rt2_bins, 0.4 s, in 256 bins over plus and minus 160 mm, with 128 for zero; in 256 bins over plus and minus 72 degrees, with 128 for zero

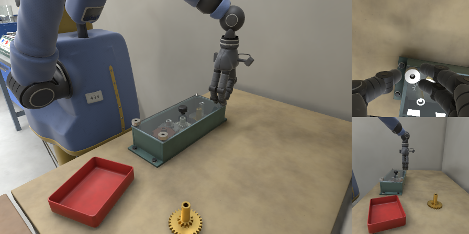R 594 211 926, 0 -1 -100, 10 -99 1, 29, tips 0 -26 176, 15 25 178, -15 26 178. Base. Camera 1000 -501 1283, -58 65 -48, 74 67 0

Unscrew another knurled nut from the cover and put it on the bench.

0 129 127 128 128 128 44 206 128 128 128 128 128 128 128 128 128 128 128 128
